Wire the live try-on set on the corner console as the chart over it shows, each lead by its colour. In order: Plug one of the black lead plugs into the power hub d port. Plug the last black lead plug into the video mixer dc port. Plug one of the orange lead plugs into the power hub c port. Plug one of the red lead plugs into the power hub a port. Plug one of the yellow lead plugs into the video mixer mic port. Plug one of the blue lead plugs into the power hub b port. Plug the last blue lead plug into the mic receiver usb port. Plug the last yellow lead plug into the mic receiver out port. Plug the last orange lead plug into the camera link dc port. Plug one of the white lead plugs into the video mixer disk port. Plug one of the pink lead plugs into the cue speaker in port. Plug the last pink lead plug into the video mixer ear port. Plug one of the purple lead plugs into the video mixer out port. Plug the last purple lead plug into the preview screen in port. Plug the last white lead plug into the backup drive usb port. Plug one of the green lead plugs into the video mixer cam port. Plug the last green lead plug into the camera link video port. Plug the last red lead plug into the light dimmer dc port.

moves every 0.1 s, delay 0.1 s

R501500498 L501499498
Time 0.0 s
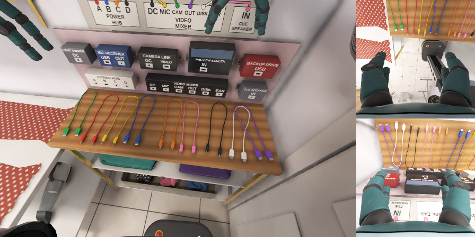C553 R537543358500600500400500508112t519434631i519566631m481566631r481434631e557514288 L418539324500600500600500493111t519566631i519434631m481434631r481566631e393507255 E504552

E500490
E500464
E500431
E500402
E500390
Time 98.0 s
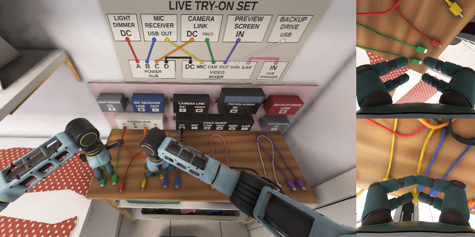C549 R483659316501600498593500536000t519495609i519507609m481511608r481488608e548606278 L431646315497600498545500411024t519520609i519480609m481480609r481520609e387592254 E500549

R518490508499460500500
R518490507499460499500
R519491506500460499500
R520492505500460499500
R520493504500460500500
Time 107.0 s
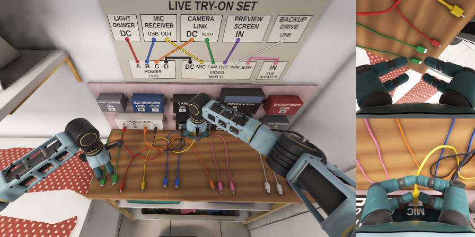C549 R521652354500600507400500502000t519494609i519506608m481511608r481488608e570587293 L431646315497600498545500411027t519522609i519479609m481479609r481521609e387592254 E500549

R501492497t500486501i500514501m500509501r500492501
R501484493498500500500t500487501i500514501m500509501r500491501
R501475479t500494501i500507501m500505501r500495501
R500471463498501500500t500499500
R499476450499508500500m500500501
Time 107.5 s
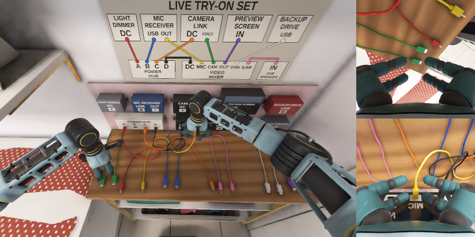C549 R521647351500600506400500502025t519479609i519520609m481521609r481480609e573587292 L431646314497600498545500411028t519522609i519478609m481478609r481522609e387592254 E500549

R498484444499517500500m500499500
R497494446499527500500
R496499451499533501500 L503500499500499500500
R496503456498537501500 L515503499500495500500
R498505460498538501500 L529506499500490500500
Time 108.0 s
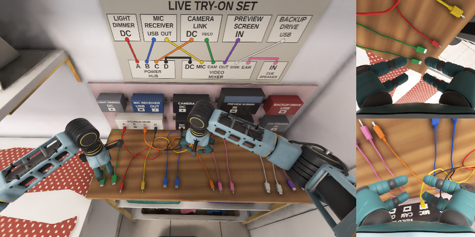C549 R519642330502600506405499532025t519480609i519521609m481520609r481479609e583591287 L431646315497600498546500411028t519522609i519478609m481478609r481522609e387592254 E500549

R502507464498539501500 L544509499500482500500
R506508468499539500500 L553510500501476500500
R511508473499539500500 L556511500501471500500
R516508477499539500500 L556512500501468500500
R520506482499539501500 L553512499501467500500
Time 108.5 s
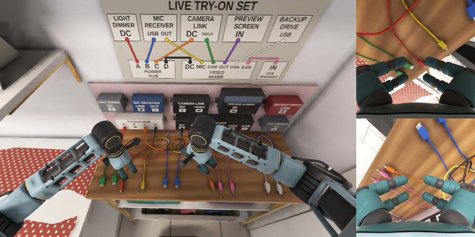C549 R520645317503600504437499577025t519480609i519521609m481520609r481479609e585598280 L450650315497600497570500429028t519522609i519478609m481478609r481522609e398602259 E500549

R524504485499539501500 L552513499501467499500
R525502488500539501500 L551514498501467499500e542520506
R527501489500539500500 L551515498501467500500e542517505
R528500491500539500500 L552518498502468500500
R529500491499538500500 L552520498502470500500
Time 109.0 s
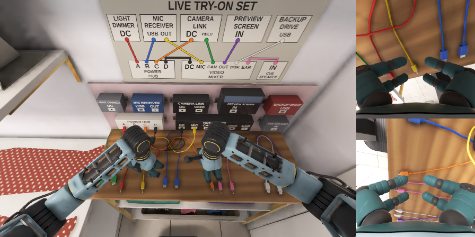C549 R530646311503600501488499599025t519480609i519521609m481520609r481479609e591602271 L471656314499600497595500469028t519522609i519478609m481478609r481522609e416612263 E500549

R530499492500538500500 L546521497502476500500
R530498492500539500500 L537519497501483499500
R531497492500539500500 L522513498501490499500
R531497492500539500500 L510507499
R533498492500539500500
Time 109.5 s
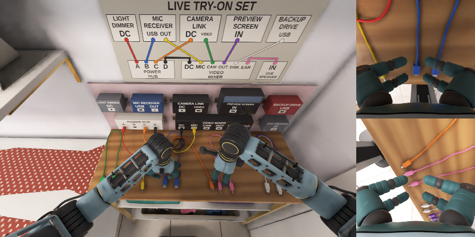C549 R542646308502600499543500590025t519480609i519521609m481520609r481479609e598603261 L487664314500600498600500497028t519522609i519478609m481478609r481522609e431616263 E500549

R534498492500538500500
R536498491500538500500
R538499491500538500500
R540500490500538500500
R542501489501538500500
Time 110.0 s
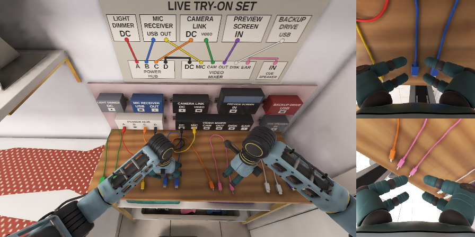C549 R557645305501600498584501554025t519480609i519521609m481520609r481479609e606601250 L487664314500600498600500498028t519522609i519478609m481478609r481522609e432617262 E500549

R545504488501537499500
R546508488500536499500
R542512491500530499500
R534513493500523499500
R522510496500514499500e507491488
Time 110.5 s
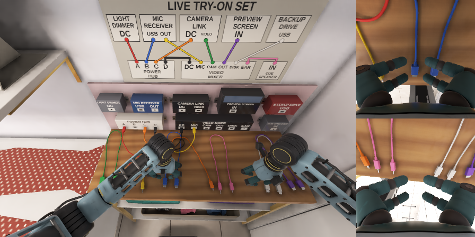C549 R575648301499600498600501506025t519480609i519521609m481520609r481479609e613595237 L487664314500600498600500498028t519522609i519478609m481478609r481522609e431617263 E500549

hold
hold
hold
hold
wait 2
R497499499
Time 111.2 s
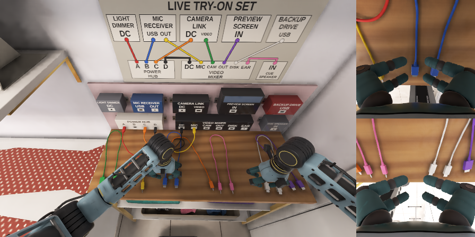C549 R579650300500600498600500498025t519480609i519521609m481520609r481479609e615592233 L487664314500600498600500498028t519522609i519478609m481478609r481522609e431617263 E500549

hold
hold
hold
hold
L499507498500503500500
L499514497500505500500
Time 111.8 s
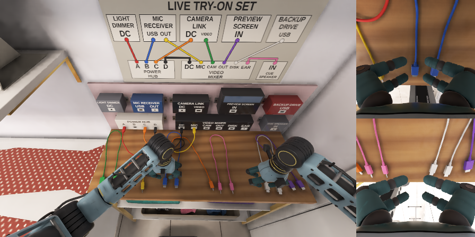C549 R579650300500600498600500498025t519480609i519521609m481520609r481479609e615592234 L487664314500600498600500498028t519522609i519478609m481478609r481522609e432617263 E500549

L498517497
L498516497
L499512498
L499509499
hold
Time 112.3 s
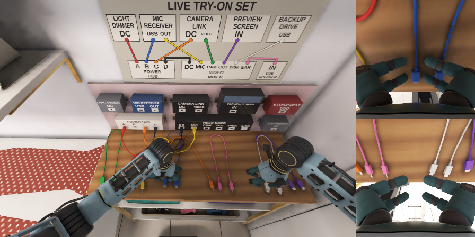C549 R579650300500600498600500498025t519480609i519521609m481520609r481479609e615592234 L487670313500600498600500493028t519522609i519478609m481478609r481522609e431617262 E500549

hold
hold
hold
L499502499t500495500i500505500m500505500r500495500
hold
L499503499r500495500
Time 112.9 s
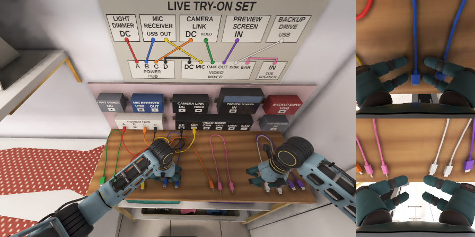C549 R579650300500600498600500498025t519480609i519521609m481520609r481479609e615593234 L487671314500600499600500493026t519521609i519479609m481479609r481521609e431617262 E500549

Lt500496501i500504501m500505501r500495501
Lt500496501i500504501m500505500r500495500
L498502499t500496501i500504501r500495500
L498501499t500496501i500504501m500499500r500501500
Lt500496501i500504501
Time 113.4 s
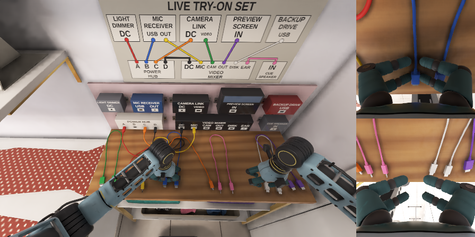C549 R579650300500600498600500498025t519480609i519521609m481520609r481479609e615593234 L487671314500600499600500493011t519513609i519486608m481485609r481515609e431617262 E500549

L498500499t500495500i500504500
Lt500495500i500505500
L499498499t500495500i500505500
L499495499t500495500
L499492499500501500500t500495500i500505500
